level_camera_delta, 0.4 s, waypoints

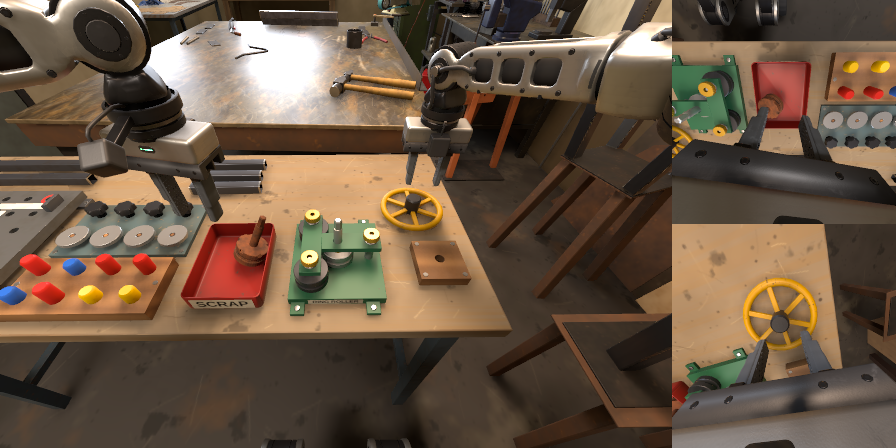R 183 333 459, 0 100 0, 100 0 -8, 46. L -197 255 279, 0 100 0, -98 0 22, 44. Base. Head 0 46. Camera 1232, 0 72 70, 100 0 0

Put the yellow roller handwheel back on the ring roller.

R496521507500510501500 L401497509500500501500 B500500500 E500499
